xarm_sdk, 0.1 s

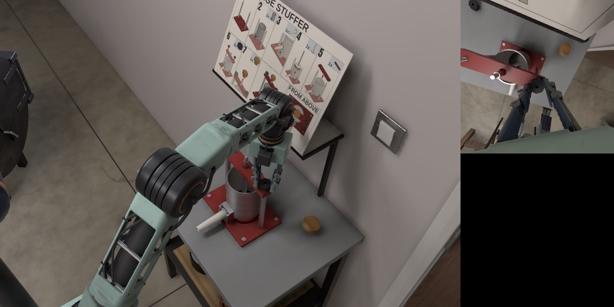R 556 152 243, 0 0 -100, 59 -81 0, 32. Base. Camera 62 -400 1224, 37 53 -76, 83 -56 1
arm.set_servo_cartesian([555.7, 152.3, 243.3, -179.9, 0.1, 36.0])
arm.set_gripper_position(199)
base.move(0.0, 0.0, 0.0)

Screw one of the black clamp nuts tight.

arm.set_servo_cartesian([558.0, 152.0, 243.3, -179.9, 0.1, 7.0])
arm.set_gripper_position(0)
base.move(0.1, -0.1, 0.0)
